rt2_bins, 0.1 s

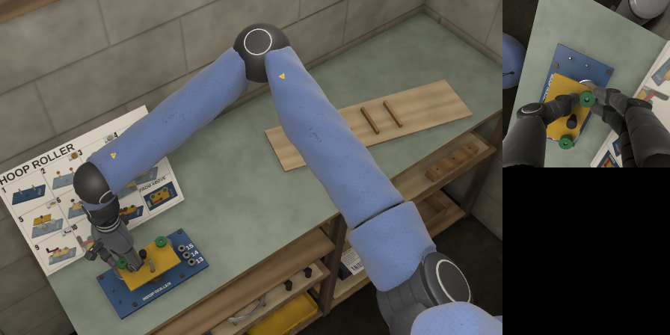R 701 -523 82, 0 0 -100, 81 -59 0, 19, tips 0 -23 176, 15 19 177, -15 18 178. Base. Camera 376 228 1407, 0 -62 -79, -100 2 -2

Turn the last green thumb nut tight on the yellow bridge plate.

0 128 128 128 128 128 142 246 128 125 129 128 130 128 128 131 129 128 128 128
